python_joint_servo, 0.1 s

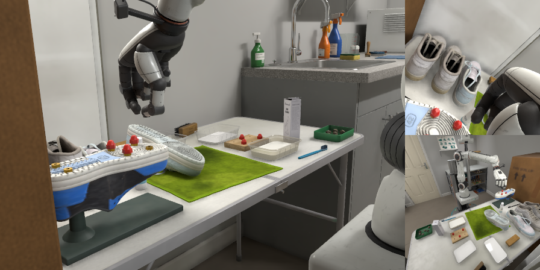R joints -42 -6 109 -55 67 50, 513 270 916, 3 -1 -100, 98 -19 3, 9, tips 24 45 155, 25 88 157, 9 62 105, -14 57 93, -30 56 85. Torso joints 282. Base. Camera -112 767 1072, 66 -71 -24, -74 -67 -3
arm.servo_j([-0.727, -0.097, 1.897, -0.957, 1.161, 0.867])
arm.gripper.move(0.009)
arm.move_thumb(0.024, 0.045, 0.155)
arm.move_index(0.025, 0.088, 0.157)
arm.move_middle(0.009, 0.062, 0.105)
arm.move_ring(-0.014, 0.057, 0.093)
arm.move_little(-0.030, 0.056, 0.085)
torso.move(0.282)
base.move(0.000, 0.000, 0.000)

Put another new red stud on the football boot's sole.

arm.servo_j([-0.634, -0.114, 1.944, -0.999, 1.194, 0.950])
arm.move_little(-0.030, 0.055, 0.084)
